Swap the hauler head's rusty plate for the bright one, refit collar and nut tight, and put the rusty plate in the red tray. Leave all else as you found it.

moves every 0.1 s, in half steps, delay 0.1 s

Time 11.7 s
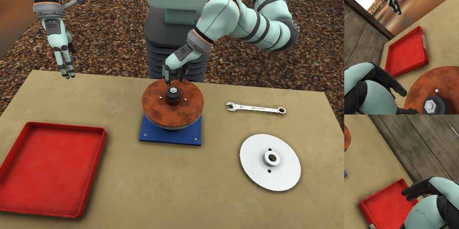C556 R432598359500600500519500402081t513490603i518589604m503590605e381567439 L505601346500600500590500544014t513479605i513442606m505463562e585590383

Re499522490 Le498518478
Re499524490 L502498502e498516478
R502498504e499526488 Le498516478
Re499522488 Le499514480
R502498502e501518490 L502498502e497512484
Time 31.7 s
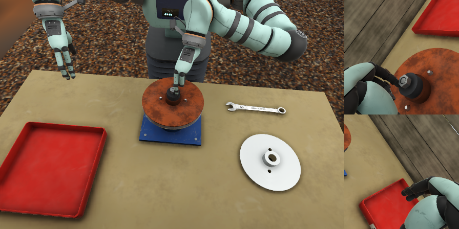C556 R432598358500600500519500402081t513490603i518589604m503590605e381575436 L510614356500600500533500594036t513492604i511423604m506463562e590591375

L487496509i501510500
L480496505i502508500
L474498504e473508494
L470498500i502498501e469510494
L473498494i502493501e476508496
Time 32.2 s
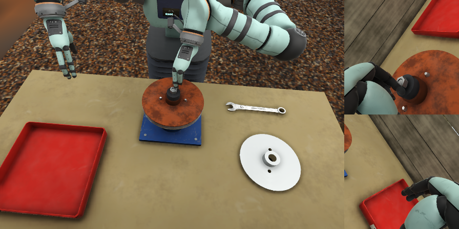C556 R432598359500600500519500402081t513490603i518589604m503590605e381575436 L506613358500600499533501595027t513492604i512441604m506463562e585590374

L483500489i501489501e484508497
L497500490i500487501e494508498
L509498491i499488500e502508502
L518496497i499491500
L522496502
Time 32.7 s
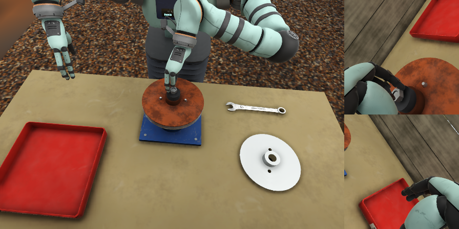C556 R431598358500600500519500402081t513490603i518589604m503590605e381575436 L504613355500600500533500594034t513492604i514427606m506463562e584591374

L524496504i498500500
L527496506i498504500
L523498510i498508500
L517496513i499511500
L507496514i500511500
